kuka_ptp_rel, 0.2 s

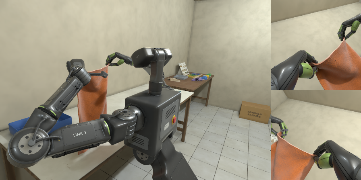R joints 105 53 -50 137 57 -66 64, 383 -69 1306, 68 46 -57, 48 32 82, 0, tips 15 49 121, 21 58 126, 4 58 124, -12 53 122, -27 54 110. L joints 99 78 -50 140 68 -47 53, 381 156 1279, 69 -44 -57, -48 31 -82, 0, tips 12 -50 120, 22 -56 126, 3 -60 124, -12 -52 122, -27 -54 109. Torso joints 375. Base. Camera -318 694 1438, 53 -81 -27, -83 -56 5

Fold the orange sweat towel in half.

R: PTP_REL {A1 -2.65, A2 -0.37, A3 -1.69, A4 -0.18, A5 -3.77, A6 0.56, A7 0.04}
L: PTP_REL {A1 -3.07, A2 -0.18, A3 -1.51, A4 0.14, A5 -5.00, A6 1.61, A7 1.35}
